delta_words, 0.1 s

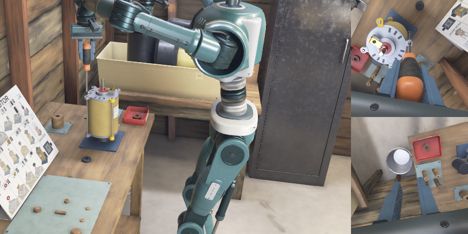R -91 537 1941, 1 100 1, -11 1 -99, 25. L -288 549 1601, -1 100 0, -96 0 -29, 29. Base. Camera 921, 3 43 90, 100 -7 0

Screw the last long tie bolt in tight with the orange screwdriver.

R left 1 L left 2 down 2 cw 31 close 28 B500500500
